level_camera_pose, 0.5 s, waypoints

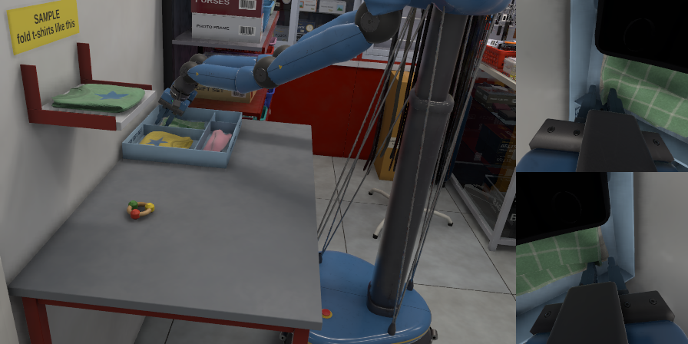R -299 582 1694, -48 88 1, -88 -48 7, 24. L -310 582 1573, -47 88 7, 87 48 -8, 24. Base. Camera 1443, 3 43 90, 100 -7 0
R425645674452588501412452507024 L423646643453588507587548492024 B500500500

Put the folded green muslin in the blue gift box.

R424642674453588501412453507027 L421643643453588507588547492024
